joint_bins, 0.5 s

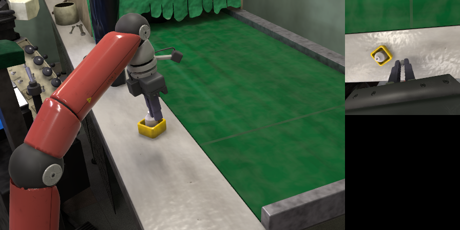R joints -17 9 15 57 -6 106 20, 437 187 902, 15 2 -99, 16 -99 0, 11. Torso joints 139. Camera 201 -648 1394, 28 82 -50, 93 -35 -7

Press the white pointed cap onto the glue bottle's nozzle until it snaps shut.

96 161 137 81 110 145 156 0 128
